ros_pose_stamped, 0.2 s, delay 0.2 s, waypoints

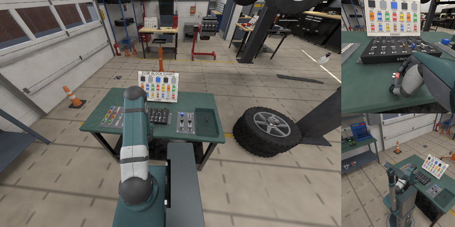R 152 -495 -3, 52 -34 -78, -54 -84 0, 11, tips 18 29 106, 18 66 107, 6 44 74. Base. Head -90 47. Camera -60 93 817, 0 -69 -73, -100 0 0
pose: {position: {x: 0.1523, y: -0.4949, z: -0.0031}, orientation: {x: 0.906, y: -0.267, z: 0.315, w: 0.095}}
gripper: {position: 0.0111}
thumb: {thumb_x: 0.0180, thumb_y: 0.0287, thumb_z: 0.1059}
index: {index_x: 0.0177, index_y: 0.0658, index_z: 0.1072}
middle: {middle_x: 0.0064, middle_y: 0.0437, middle_z: 0.0740}
base: {forward: 0.0000, left: 0.0000, turn_left: 0.000}
head: {pan: -1.570, tilt: 0.814}

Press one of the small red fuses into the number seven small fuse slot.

pose: {position: {x: 0.1520, y: -0.4943, z: -0.0050}, orientation: {x: 0.904, y: -0.272, z: 0.315, w: 0.097}}
gripper: {position: 0.0038}
thumb: {thumb_x: 0.0180, thumb_y: 0.0331, thumb_z: 0.1062}
index: {index_x: 0.0186, index_y: 0.0594, index_z: 0.1076}
middle: {middle_x: 0.0064, middle_y: 0.0439, middle_z: 0.0737}
base: {forward: 0.0001, left: 0.0000, turn_left: 0.002}
